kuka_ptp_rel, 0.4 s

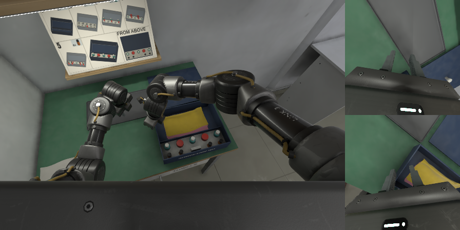R joints 64 -9 -100 64 -62 -26 96, 483 90 113, 15 14 -98, 88 -47 7, 37. L joints 17 3 -5 88 -24 -93 91, 554 240 114, 21 8 -97, 87 -46 15, 39. Torso joints 940. Base. Head 0 60. Camera 118 -2 819, 50 0 -87, 0 -100 0

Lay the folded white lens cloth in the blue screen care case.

R: PTP_REL {A1 -0.04, A2 0.01, A3 0.02, A4 0.08, A5 0.02, A6 -0.06, A7 0.04}
L: PTP_REL {A1 -0.04, A2 0.01, A3 -0.08, A4 0.09, A5 0.02, A6 -0.06, A7 0.04}
SET_base({forward 0.0, left 0.0, turn_left 9.83})
